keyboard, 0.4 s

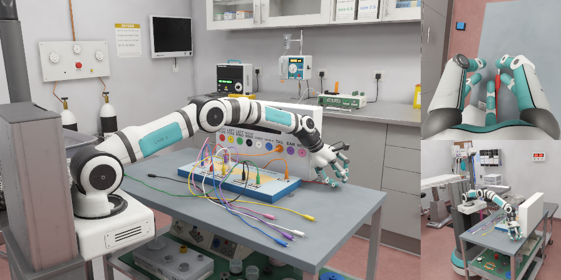R 469 502 1298, 58 81 2, -81 58 -2, 40, tips 0 -28 147, 26 -8 147, 17 23 147, -17 23 147, -26 -9 147. Base. Camera 537, -1 26 97, 100 2 0

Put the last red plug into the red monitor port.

> a1 f9 x12 thumb 0 7 0 index -4 2 0 middle -2 -1 0 ring 4 -6 0 little 5 1 -1
